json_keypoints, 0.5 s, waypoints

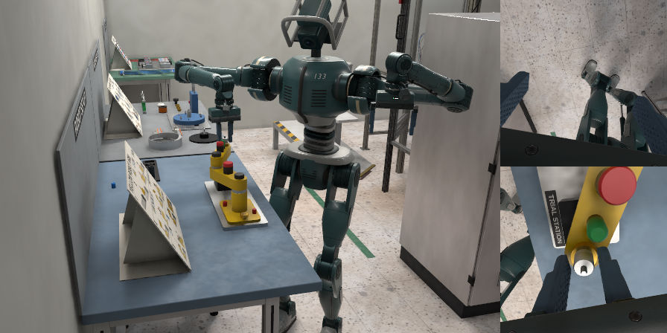R 358 -207 1052, 0 0 -100, 78 -62 0, 30. L 311 390 1168, 0 0 -100, 34 -94 0, 110. Base. Camera 1828 779 1608, -80 -48 -35, -51 86 0
{"right": {"points": [357.9, -207.2, 1172.2, 338.6, -191.2, 1052.2, 377.5, -222.0, 1052.1]}, "left": {"points": [310.8, 390.9, 1288.3, 332.8, 329.2, 1168.6, 288.8, 451.5, 1168.1]}, "base": [0.0, 0.0, 0.000]}

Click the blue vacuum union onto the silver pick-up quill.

{"right": {"points": [360.8, -216.0, 1222.6, 342.5, -198.2, 1102.8, 380.9, -229.6, 1102.5]}, "left": {"points": [311.0, 390.7, 1288.5, 333.0, 329.0, 1168.8, 289.0, 451.4, 1168.3]}, "base": [0.1, 0.1, 0.000]}
